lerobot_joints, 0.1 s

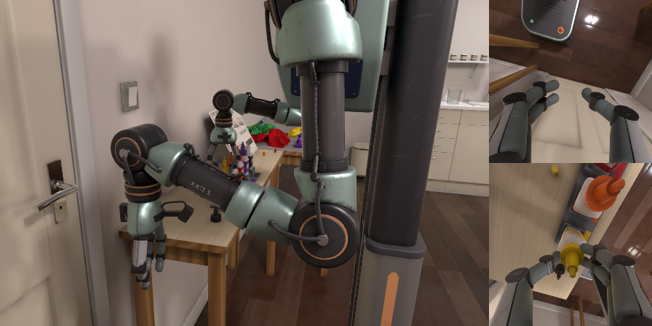R joints -6 37 112 38 -101 168, 383 -379 141, -1 0 -100, -90 -43 0, 25, tips 0 -21 145, 12 22 146, -12 21 146. L joints -13 6 126 6 -112 -74, 328 253 135, 0 0 -100, -22 98 0, 34, tips 0 26 145, 12 -25 146, -12 -25 146. Torso joints 846. Base. Camera 29 759 513, 23 -93 -28, -97 -24 2
{"right_j1.pos": -6.0, "right_j2.pos": 37.3, "right_j3.pos": 111.6, "right_j4.pos": 37.9, "right_j5.pos": -101.5, "right_j6.pos": 167.8, "right_grip.pos": 20, "right_thumb_x.pos": 0.0, "right_thumb_y.pos": -20.8, "right_thumb_z.pos": 144.6, "right_index_x.pos": 11.5, "right_index_y.pos": 21.5, "right_index_z.pos": 146.1, "right_middle_x.pos": -11.5, "right_middle_y.pos": 20.9, "right_middle_z.pos": 146.2, "left_j1.pos": -13.5, "left_j2.pos": 5.7, "left_j3.pos": 125.9, "left_j4.pos": 6.1, "left_j5.pos": -112.4, "left_j6.pos": -73.7, "left_grip.pos": 27, "left_thumb_x.pos": 0.0, "left_thumb_y.pos": 25.8, "left_thumb_z.pos": 145.4, "left_index_x.pos": 11.5, "left_index_y.pos": -24.9, "left_index_z.pos": 146.4, "left_middle_x.pos": -11.5, "left_middle_y.pos": -25.2, "left_middle_z.pos": 146.4, "t1.pos": 845.6, "forward.pos": 0.0, "left.pos": 0.0, "turn_left.pos": 0.0}

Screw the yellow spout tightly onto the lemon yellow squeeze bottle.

{"right_j1.pos": -5.7, "right_j2.pos": 37.2, "right_j3.pos": 111.3, "right_j4.pos": 37.9, "right_j5.pos": -101.6, "right_j6.pos": 166.1, "right_grip.pos": 9, "right_thumb_x.pos": 0.0, "right_thumb_y.pos": -20.8, "right_thumb_z.pos": 145.6, "right_index_x.pos": 11.5, "right_index_y.pos": 20.5, "right_index_z.pos": 146.1, "right_middle_x.pos": -11.5, "right_middle_y.pos": 20.0, "right_middle_z.pos": 146.2, "left_j1.pos": -13.5, "left_j2.pos": 5.7, "left_j3.pos": 125.9, "left_j4.pos": 6.1, "left_j5.pos": -112.4, "left_j6.pos": -73.7, "left_grip.pos": 27, "left_thumb_x.pos": 0.0, "left_thumb_y.pos": 26.4, "left_thumb_z.pos": 145.3, "left_index_x.pos": 11.5, "left_index_y.pos": -25.0, "left_index_z.pos": 146.3, "left_middle_x.pos": -11.5, "left_middle_y.pos": -25.6, "left_middle_z.pos": 146.2, "t1.pos": 845.6, "forward.pos": 0.0, "left.pos": -0.1, "turn_left.pos": 0.0}
